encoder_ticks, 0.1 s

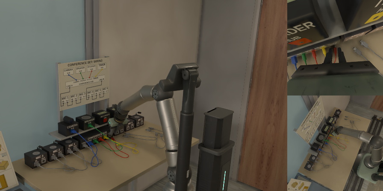R joints 12 17 0 106 -2 27 4, 607 -119 50, 48 -11 -87, -23 -97 0, 17. Torso joints 213. Base. Camera -650 1101 806, 62 -73 -28, -76 -65 4
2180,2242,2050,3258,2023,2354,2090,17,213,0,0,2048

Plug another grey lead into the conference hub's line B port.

2192,2251,2053,3263,2030,2340,2077,12,213,0,0,2048
